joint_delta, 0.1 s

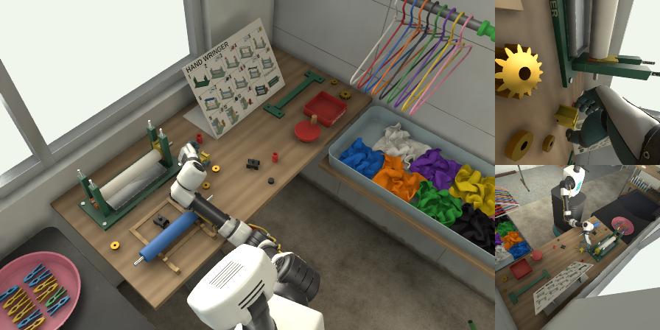R joints 39 28 89 -20 -77 -16, 564 -558 46, -14 -77 -62, 99 -17 0, 44, tips 16 17 124, 21 77 125, 4 77 125, -13 77 122, -27 79 109. Torso joints 194. Base. Camera -39 252 1255, 29 -55 -78, -89 -46 0

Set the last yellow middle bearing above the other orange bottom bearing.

R500500500500500500497t502506500i501498500m500500500r500500500l500500500 B500500500
